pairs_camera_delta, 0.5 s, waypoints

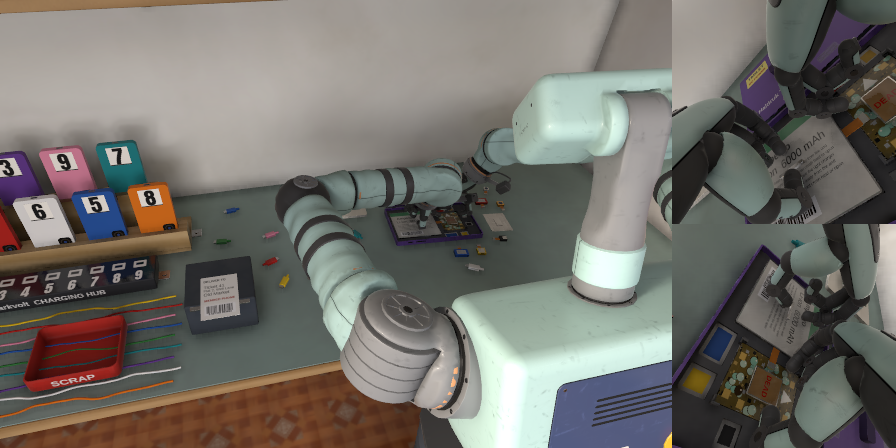R 266 -16 1087, 10 78 62, -99 1 15, 23, tips 13 15 91, 13 65 92, 5 37 62. L 183 -4 1069, -1 77 63, 28 61 -74, 8, tips 14 -25 91, 15 -54 92, 6 -36 62. Base. Camera 683, 1 -77 -63

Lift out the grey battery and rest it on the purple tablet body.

R: position x=+0 y=+9 z=+8 grip=+1 thumb thumb_x=+0 thumb_y=+0 thumb_z=+0 index index_x=+0 index_y=+0 index_z=+0 middle middle_x=+0 middle_y=+0 middle_z=+0 | L: position x=-1 y=+5 z=+4 grip=-1 thumb thumb_x=+0 thumb_y=+1 thumb_z=+0 index index_x=+0 index_y=+0 index_z=+0 middle middle_x=+0 middle_y=+0 middle_z=+0 | base forward=+0 left=+0 turn_left=+0.0
